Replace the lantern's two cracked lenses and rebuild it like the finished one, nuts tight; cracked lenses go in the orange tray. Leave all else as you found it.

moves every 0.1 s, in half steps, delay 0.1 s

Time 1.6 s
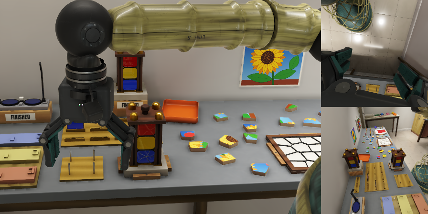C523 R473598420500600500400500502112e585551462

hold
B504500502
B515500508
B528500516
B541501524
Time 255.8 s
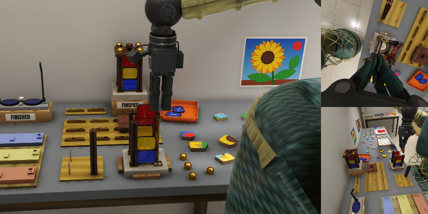C523 R503607506500600500486500599003e620529523

R500520500
R501520498
R500522500
R500528500
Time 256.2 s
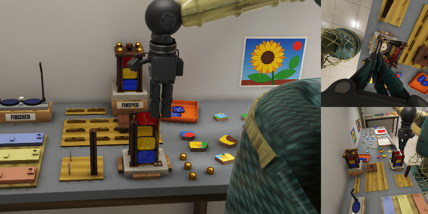C523 R503612506500600500486500599003e620531524

R498534499
R498528499
R498518499
hold
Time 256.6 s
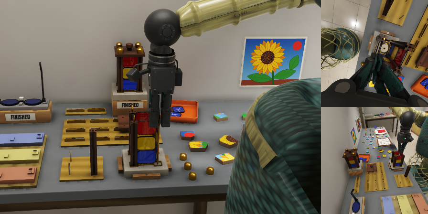C523 R503618506500600500486500599003e619533525

hold
R500500500
hold
R500500500501500498510
R500500500501500498508
R498500499500500500500
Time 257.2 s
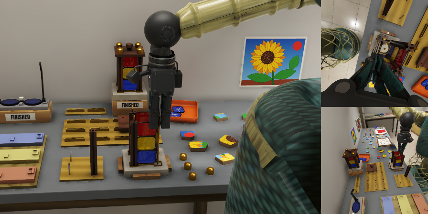C523 R503619506500600500486500599006e618533526

hold
R500496500
R500476500
R498454499
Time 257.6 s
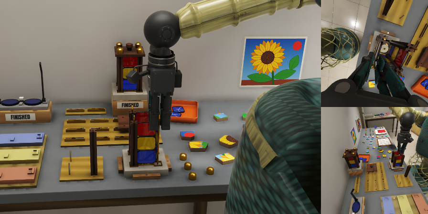C523 R503618506500600500486500599014e618533525

R490440497
R478438496500500500516
R447456490
R419478483
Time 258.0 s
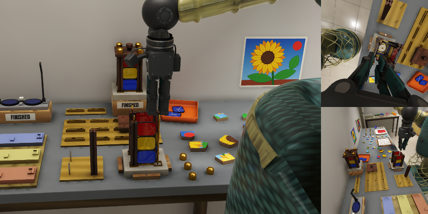C523 R501607506500600500486500599014e618529523

R402498481
R401508480
R405516480
R409526482502498501500
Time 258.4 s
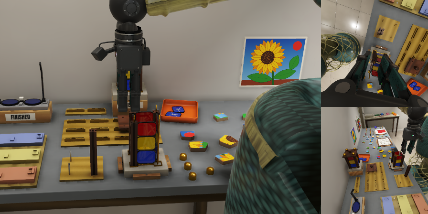C523 R481605502500600500486500599030e599529520

R419540484
R436552486
R465548494
R487538498
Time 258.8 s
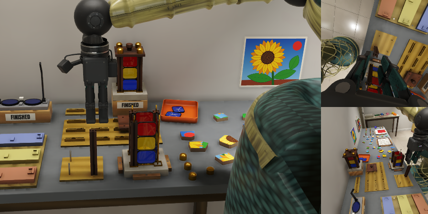C523 R464612498501600500485500599030e581534517

R500520500
hold
hold
R502514501
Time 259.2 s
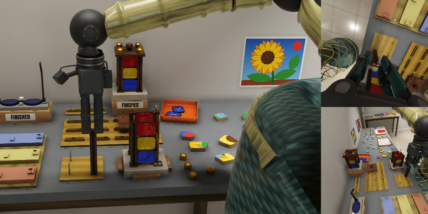C523 R463618498500600500485500599030e578537517

R503530504
R501534503
R502528501
R501516498
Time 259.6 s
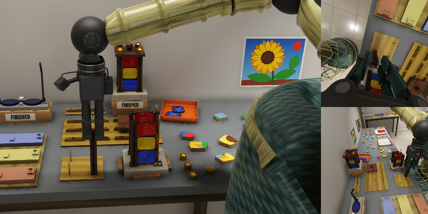C523 R463622499500600500485500599030e578539518

hold
hold
R500500500500502500478
hold
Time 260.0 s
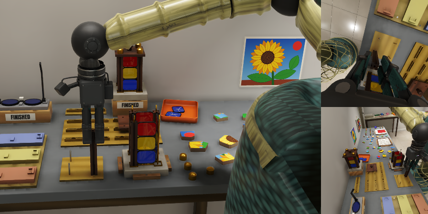C523 R463625499500600500485500599030e578540519

hold
hold
hold
hold
R500474500
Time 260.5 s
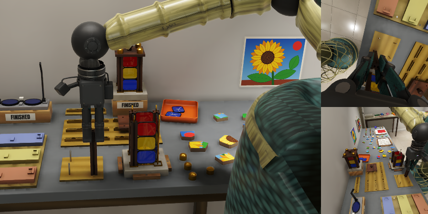C523 R463625499500600500486500599016e578539519

R500450500
R500430500
R502422501
R508410502
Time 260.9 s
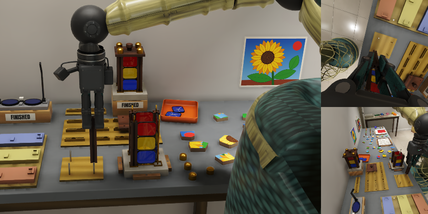C523 R463613499500600500486499599016e579536517

R521402503
R537402507
R553410510
R569426514498500499500
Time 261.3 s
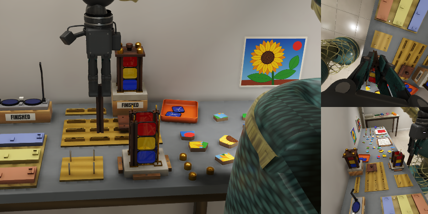C523 R469592500499600501486499599016e586528515

R583440517
R594456517
R598470517
R596488518
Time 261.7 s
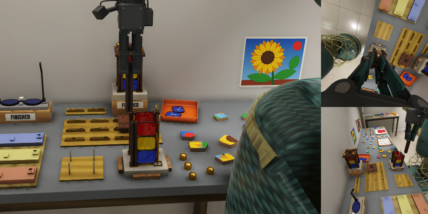C523 R488581503499600500486500599016e604522516

R585502517
R555520511
R524528505
R504522500
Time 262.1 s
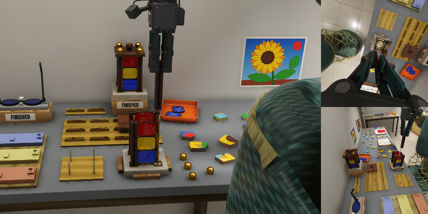C523 R503582506499600500486500599016e622522518

hold
hold
R500500500
hold
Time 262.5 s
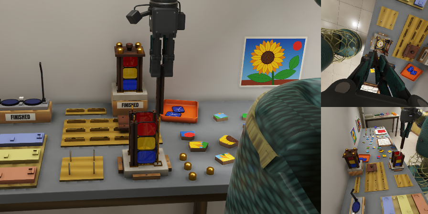C523 R503584506500600500486500599016e622523519

R500502500
R502504501500502500500
R500506500
R500508500
R501510498
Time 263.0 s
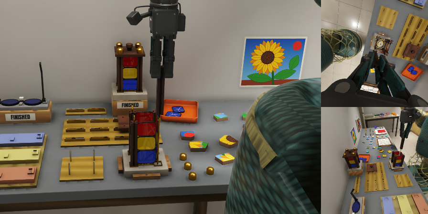C523 R503585506500600500487500599016e623523519

R501512498
R500512500
R500512500
R500510500
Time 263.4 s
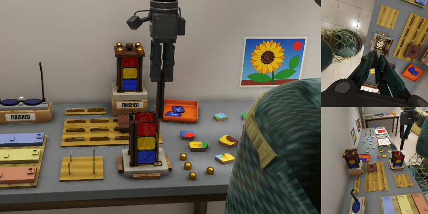C523 R503587506500600500487500599016e622524519

R500510500
R498512499
R498512499
R500510500
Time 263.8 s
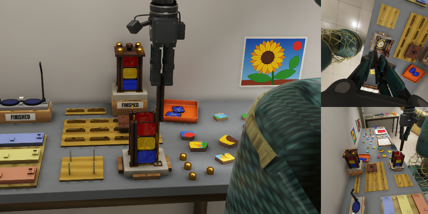C523 R503590506500600500487500599016e622525520

R500510500
R500512500
R501512498
R501510498
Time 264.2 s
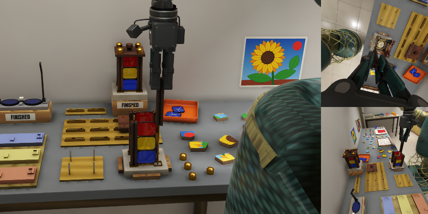C523 R503592506500600500487500599016e622525521

R500510500
R500510500
R498510499
R498510499
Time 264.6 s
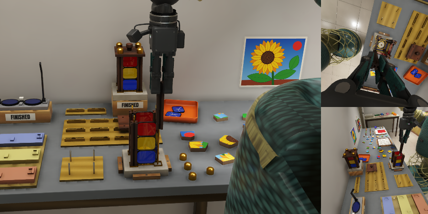C523 R503595506500600500487500599016e622526521

R500512500
R500512500
R500512500
R501512498
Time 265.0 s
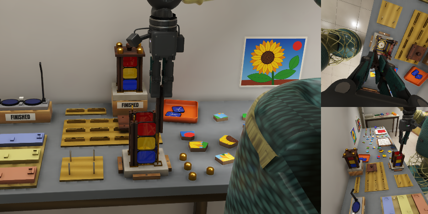C523 R503597506500600500487500599016e622527522

R501510498
R500510500
R500512500
R500512500
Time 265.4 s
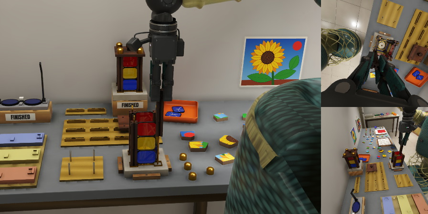C523 R503600506500600500487500599016e621528522

R500510500
R498510499
R498510499
R500510500
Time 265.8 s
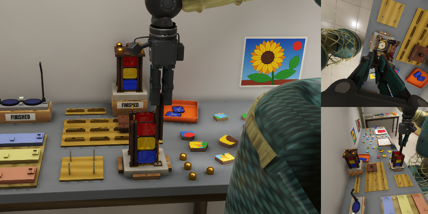C523 R503602506500600500487500599016e621529523

R500510500
R500510500
R501512498
R501512498
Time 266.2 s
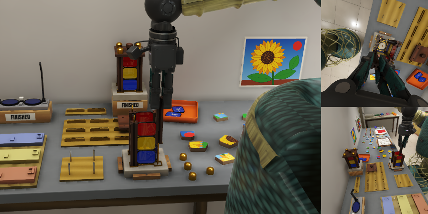C523 R503605506500600500487500599016e621530523

R500510500
R500510500
R500512500
R500512500
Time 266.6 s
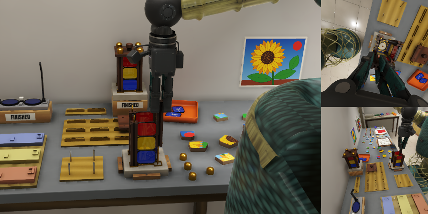C523 R503607506500600500487500599016e620531524

R498512499
R498512499
R500510500
R500510500
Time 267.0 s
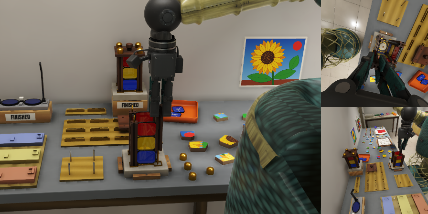C523 R503610506500600500487500599016e620532525

R500510500
R500510500
R501510498
R501510498
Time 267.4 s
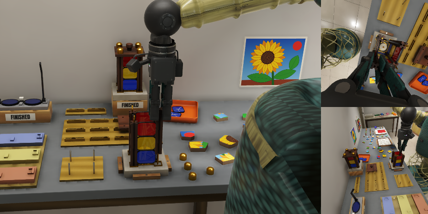C523 R503612506500600500487500599016e620533525

R500510500
R500512500
R500512500
R500512500
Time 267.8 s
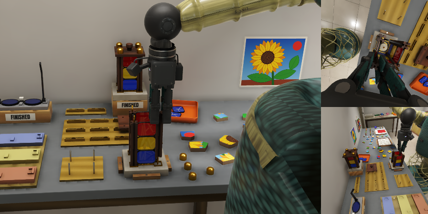C523 R503615506500600500487500599016e619533526

R500512500
R500512500
R501510498
R501510498
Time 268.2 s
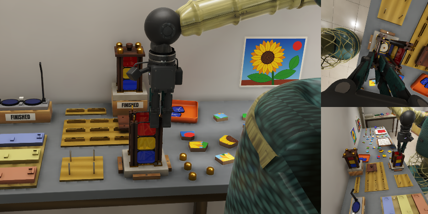C523 R503617506500600500487500599016e619534526

R500510500
R500512500
R500512500
hold
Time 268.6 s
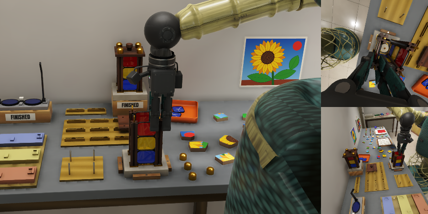C523 R503620506500600500487500599016e618535527

hold
hold
R500500500500500500510
hold
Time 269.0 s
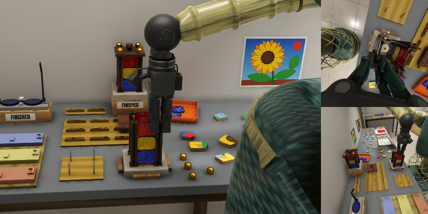C523 R503620506500600500487500599016e618536527

hold
hold
R498484499
R498460499
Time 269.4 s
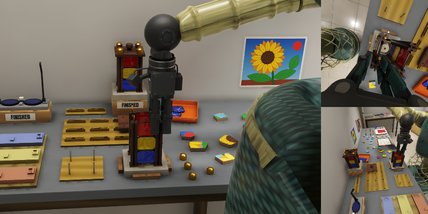C523 R503621506500600500487500599027e618536527

R499438502502498501500
R497428510
R490438533500486500506
R479462565498468499500
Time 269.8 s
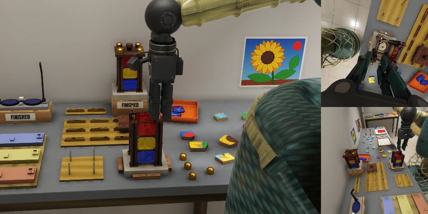C523 R503609507499600501486499599027e620531524

R472490589498452499500
R467506599500440500500
R467518598502436501500
R467524598502434501500
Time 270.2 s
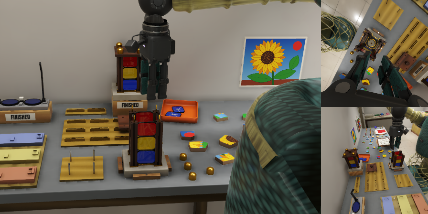C523 R498604524500600499454500589033e618539529

R469530599502434501500
R467534598502432501500
R469538594502432501500
R469546590503432499500
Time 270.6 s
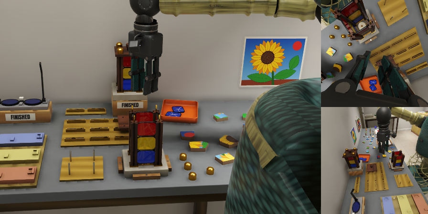C523 R492610545500600499418500557033e611552534

R472556584503434499500
R475568577504434502500
R481578562504440502500
R485584544502454501500
